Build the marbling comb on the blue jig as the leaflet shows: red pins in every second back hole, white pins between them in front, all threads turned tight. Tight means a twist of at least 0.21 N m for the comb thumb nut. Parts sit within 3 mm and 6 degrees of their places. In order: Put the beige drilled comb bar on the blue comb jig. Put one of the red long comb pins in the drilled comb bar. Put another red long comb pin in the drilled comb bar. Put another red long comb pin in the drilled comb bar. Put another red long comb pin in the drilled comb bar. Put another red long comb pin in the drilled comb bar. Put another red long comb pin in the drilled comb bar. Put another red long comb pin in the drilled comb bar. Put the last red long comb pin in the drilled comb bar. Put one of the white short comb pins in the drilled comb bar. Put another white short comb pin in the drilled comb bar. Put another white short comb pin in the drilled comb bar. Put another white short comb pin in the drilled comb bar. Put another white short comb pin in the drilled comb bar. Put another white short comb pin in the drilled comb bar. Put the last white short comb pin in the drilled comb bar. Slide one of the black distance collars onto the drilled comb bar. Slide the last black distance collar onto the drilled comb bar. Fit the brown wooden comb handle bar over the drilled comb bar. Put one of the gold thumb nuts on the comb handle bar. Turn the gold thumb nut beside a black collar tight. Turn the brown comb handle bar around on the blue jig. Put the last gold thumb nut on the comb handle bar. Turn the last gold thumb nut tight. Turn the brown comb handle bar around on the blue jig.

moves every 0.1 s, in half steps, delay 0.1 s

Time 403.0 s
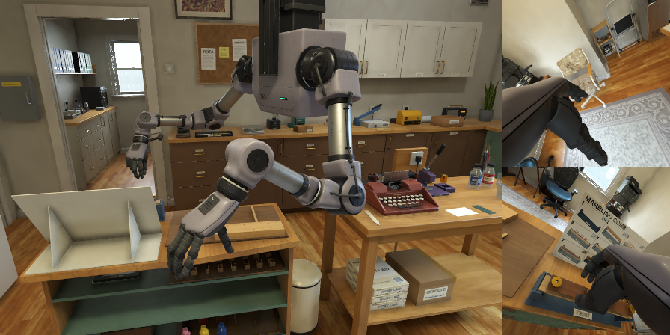C518 R379608565500600500496500400032t515523624i523570625m505570625r489540566l473537560e454554610 L475590381500600500586500550096t515512623i526395624m505394625r484394622l460398603e558579430

B497496505
B491487515
R500500502 B485476527
B479466539
B474458548
B470453555
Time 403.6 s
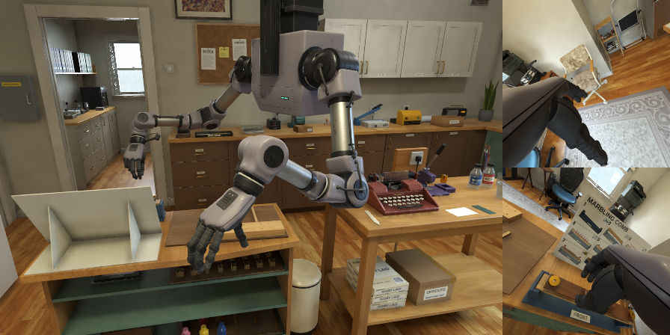C518 R376608563500600500503500400032t515523624i523570625m505570625r489540566l473537560e448554615 L486590387500600500583500556096t515512623i526395624m505394625r484394622l460398603e565578442

B467447560
B466444564
B466443565
B466444564
B468448560
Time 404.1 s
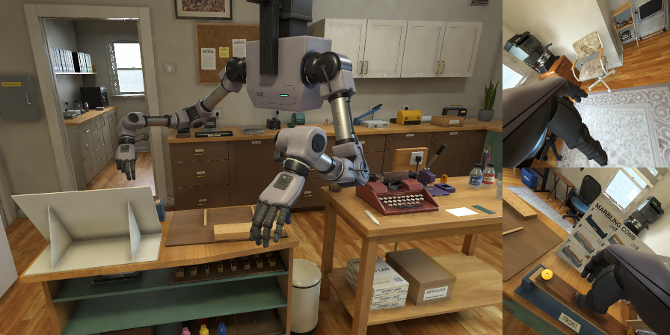C518 R369608560500600500526500403032t515523624i523570625m505570625r489540566l473537560e428554625 L515590412500600500568500573096t515512623i526395624m505394625r484394622l460398603e581578483

B471453555
B475459547
B480468536
B485477526
B491488515
